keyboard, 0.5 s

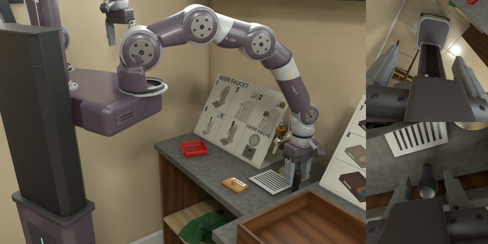R 353 596 935, -1 100 -1, 89 1 46, 56. L -228 212 1258, 0 100 0, 83 0 -55, 94. Base. Camera 674, -1 39 92, 100 2 0

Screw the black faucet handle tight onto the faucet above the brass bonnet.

R> f10
